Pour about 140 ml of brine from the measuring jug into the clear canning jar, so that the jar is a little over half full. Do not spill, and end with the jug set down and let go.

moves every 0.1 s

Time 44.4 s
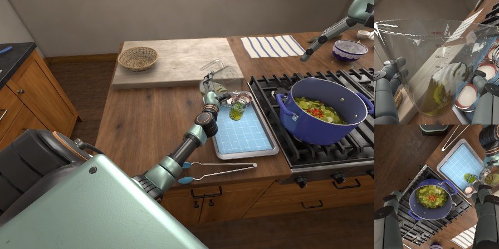C550 R589557343500600500422500562126t500425646i512574647m488574647e570524269 L535625410529503596564574479108t500563646i512437647m488439647e470627291

L500497498
L500497498500500499500
hold
hold
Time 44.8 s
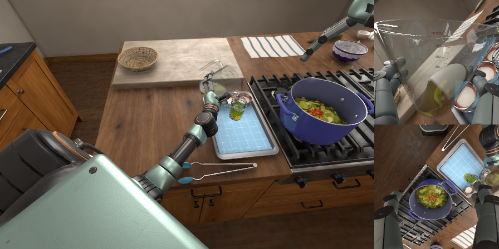C550 R589557343500600500422500562126t500425646i512574647m488574647e570524269 L536625410529503596565572478108t500563646i512437647m488439647e470627291

hold
hold
L497497499499499499500
L493495499498498497500
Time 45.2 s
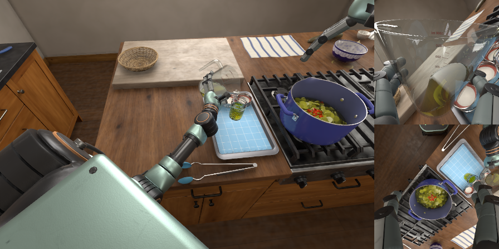C550 R589557343500600500422500562126t500425646i512574647m488574647e570524269 L535625410528503596567571478108t500563646i512437647m488439647e469627291

L485493499498494494500
L476491499497490493500
L467490499496486491500
L459490500496483490500
